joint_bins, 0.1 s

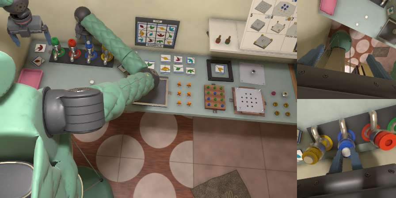R joints 39 31 -47 93 48 -100 51, 789 -195 939, 0 0 -100, 17 98 0, 20. L joints 164 -2 -140 135 -17 33 -126, 445 -37 1346, 0 0 -100, 0 -100 0, 110. Torso joints 896. Camera -303 -366 2200, 47 -10 -88, -11 -99 6

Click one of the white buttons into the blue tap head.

128 128 128 129 128 127 128 81 128 128 128 128 128 128 128 255 128
